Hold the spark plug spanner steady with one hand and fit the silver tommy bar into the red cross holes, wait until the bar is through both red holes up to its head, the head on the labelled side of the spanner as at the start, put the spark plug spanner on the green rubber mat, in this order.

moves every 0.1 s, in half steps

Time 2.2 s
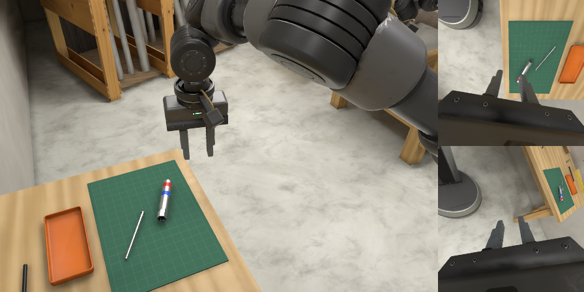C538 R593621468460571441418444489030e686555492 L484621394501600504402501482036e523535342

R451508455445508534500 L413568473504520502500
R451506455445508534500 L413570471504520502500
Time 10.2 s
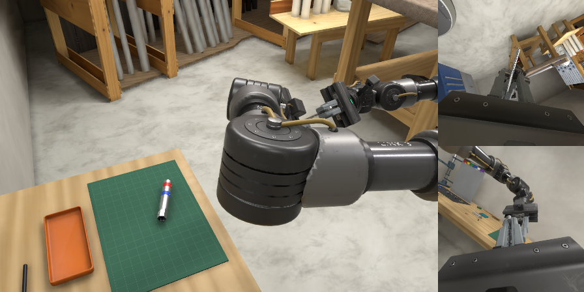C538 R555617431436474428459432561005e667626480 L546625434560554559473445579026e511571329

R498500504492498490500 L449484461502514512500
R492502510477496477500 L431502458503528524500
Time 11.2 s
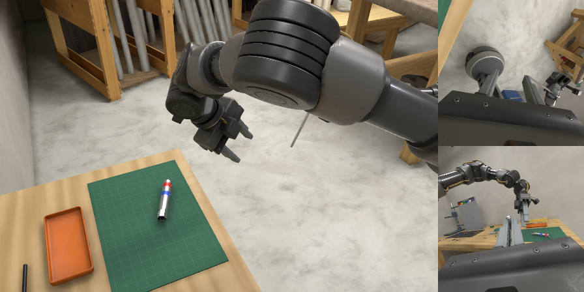C538 R550619439428471437434499575005e666633474 L510633417551581529547446569052e516545350

R487504520459492461500 L413530469503544540500
R487506520459492461500 L411530469503544540500
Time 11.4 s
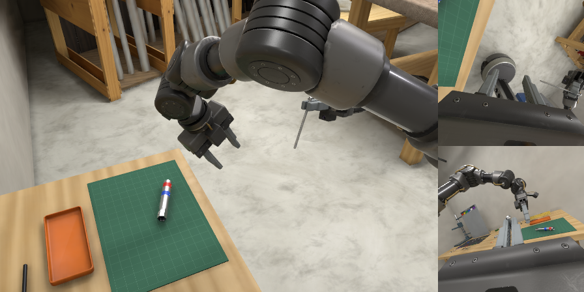C538 R548619441426472439433523571005e666634474 L500637413542588521568454557052e517542356

R487506522457494463500 L413528471503544540500
R487504522457494463500 L411528471505544540500
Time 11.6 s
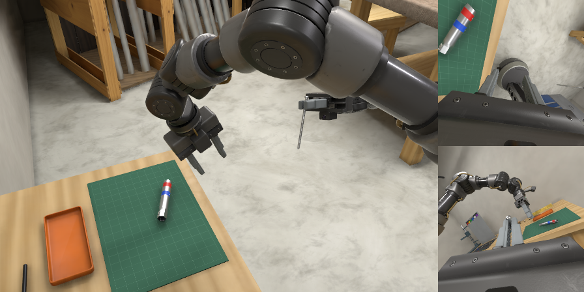C538 R546620444424473441436542564005e666635473 L491640411533593517581463545052e518541361

R487506520459492463500 L411526473505544540500
R487506520459492461500 L411526473505544540500
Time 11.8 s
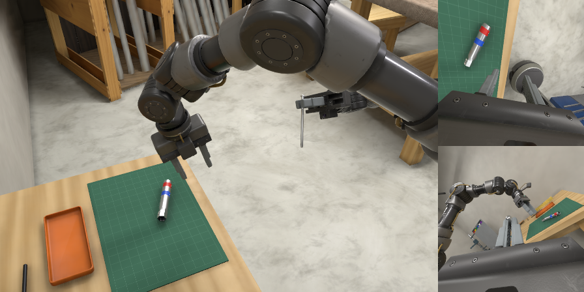C538 R545621446422474443441559555005e665635472 L482642408522596514592474531052e518541365

R487506520459492461500 L413530473505542538500
R487506522457494461500 L415536474503542538500
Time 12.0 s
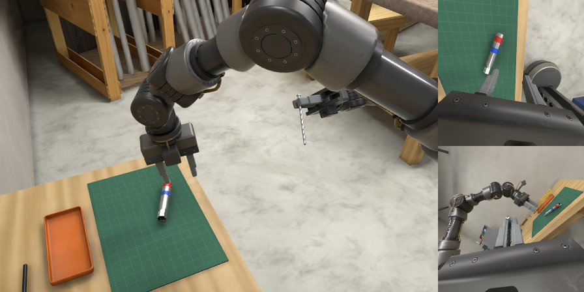C538 R544621448420477445449574544005e664634472 L473645405512598513598486516052e518542367

R487506520457494461500 L431542480503532530500
R487508520457494461500 L462550489503518518500
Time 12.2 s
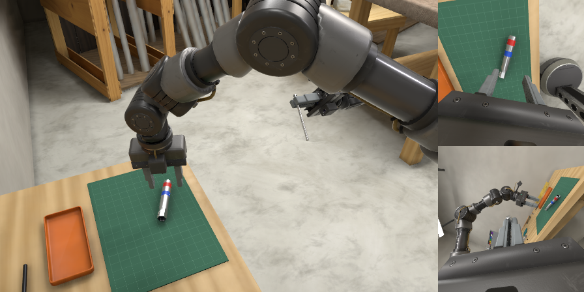C538 R542622450418480446459586531005e663634471 L465649403502599513600497503052e517545368

R487506520459492463500 L488546494
R487506520459492461500
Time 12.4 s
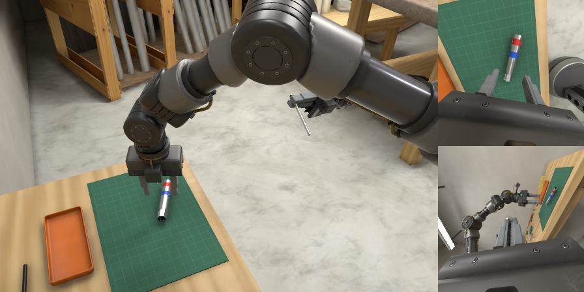C538 R541623452417483447470594517005e661633471 L464654402500599514600500501052e515548369

R490504514467494469500
R496502508 L502498502
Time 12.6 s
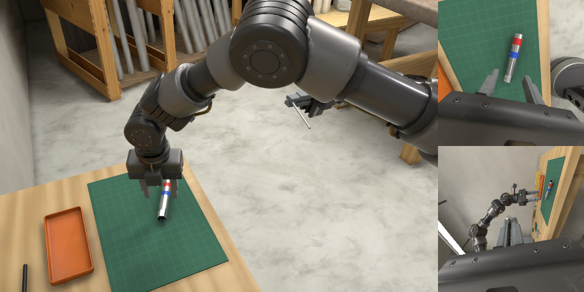C538 R539623453417486447481598504005e660630470 L464655402500599514600500501052e515548369

R500500502494500496500
hold
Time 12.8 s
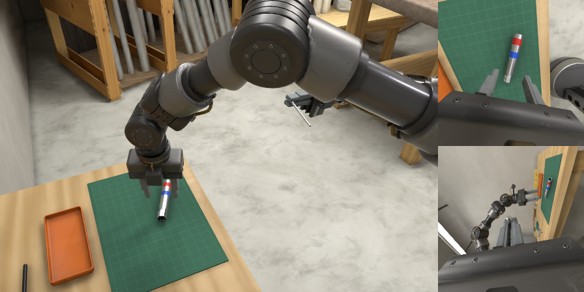C538 R539623454416486447483599501005e659630470 L464655402500599514600500501052e515548369

R500500500500500500500
L500504500
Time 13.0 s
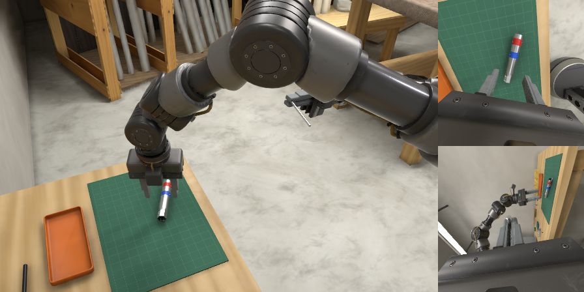C538 R539623454416486447483599501005e659630470 L464655402500599514600500501052e515548369

L500520500
L500538500500500500484
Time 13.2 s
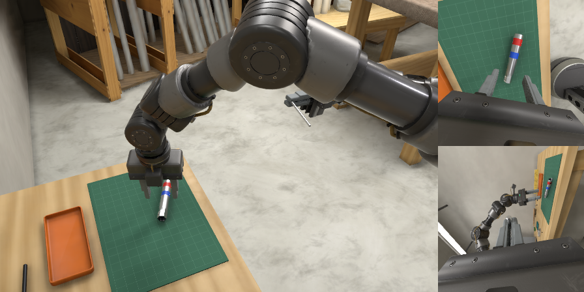C538 R539623454416486447483599501005e659630470 L464657402500599514600500501052e515549369

L498550502
L498552500
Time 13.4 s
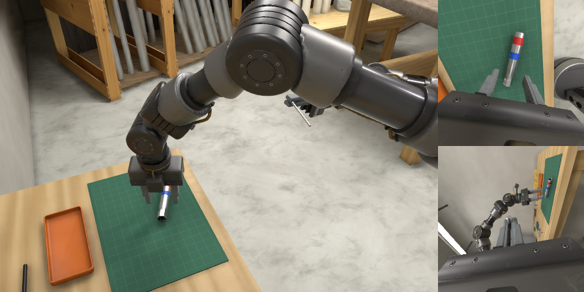C538 R539623454416487447483599501005e659630470 L464662402500599514600500501046e513553370

L500540500
L502526500
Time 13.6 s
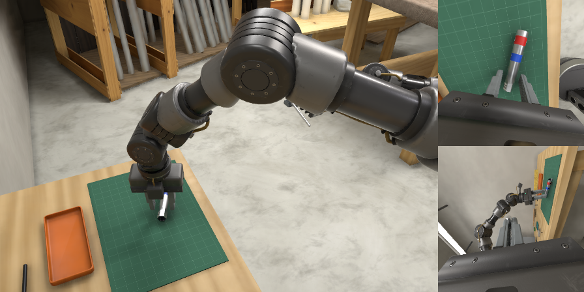C538 R539624454416487447483599501005e659630470 L463666402500599514600500501036e512556370

L502510502
L500504500
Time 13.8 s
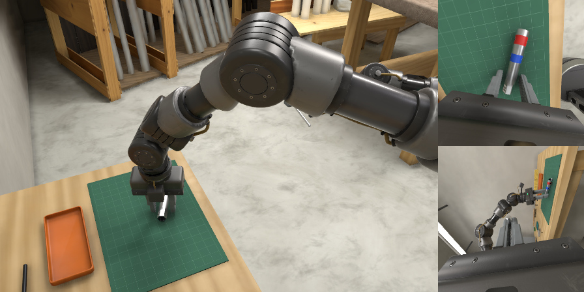C538 R539624454416487447483599501005e659630470 L464668403500599514600500501036e512557371

hold
L500500498500500500464
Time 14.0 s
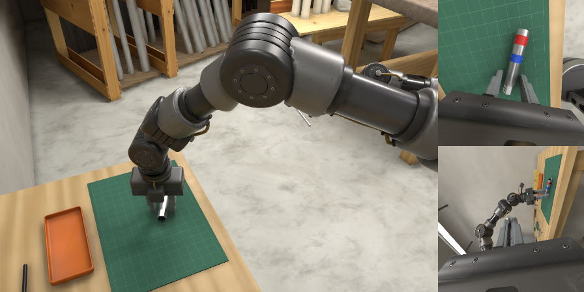C538 R539623454416486447483599501005e659630470 L463668403500599514600500501036e512558371

hold
hold
